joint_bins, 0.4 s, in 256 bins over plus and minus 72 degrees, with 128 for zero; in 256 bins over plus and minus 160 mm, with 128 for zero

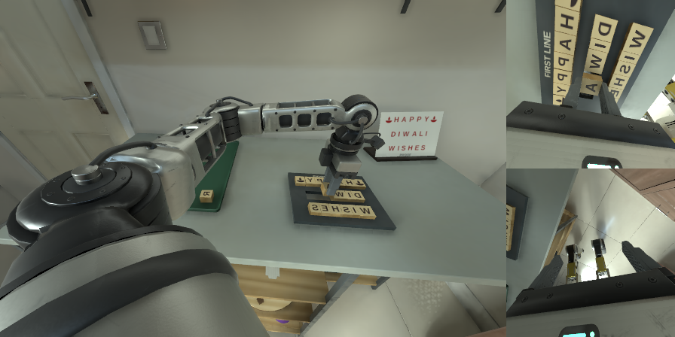R joints 103 36 -80 108 -74 104 -105, 386 -116 184, 0 0 -100, 0 -100 0, 110. L joints 83 44 -78 94 -95 97 6, 479 211 62, 1 0 -100, -68 -73 -1, 33. Torso joints 343. Base. Head 52 37. Camera 93 68 390, 49 63 -61, 79 -62 0

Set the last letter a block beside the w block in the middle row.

128 128 128 128 128 128 128 255 127 128 128 128 127 127 129 46 128 128 128 128 128 128
